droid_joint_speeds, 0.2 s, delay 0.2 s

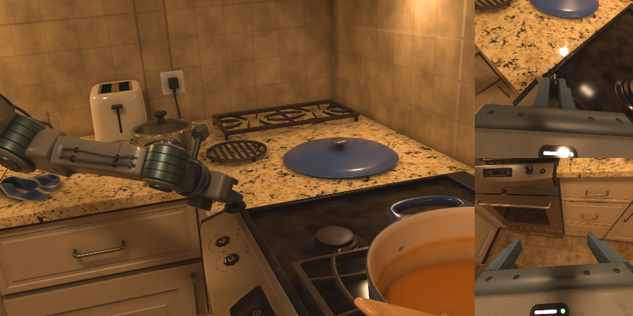R joints 32 19 76 63 -86 -56, 714 -261 175, 35 69 -63, 86 -50 -8, 110. L joints 3 36 88 -17 -85 -93, 485 667 65, 7 80 -60, 100 -8 2, 14. Torso joints 945. Camera 982 -64 459, -52 79 -33, 85 52 -8

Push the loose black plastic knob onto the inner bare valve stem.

[0.00, 0.00, -0.01, 0.00, 0.00, 0.00, 0.00, -0.42, -0.14, 0.34, -0.29, 0.77, -0.30, 1.00, 0.000]
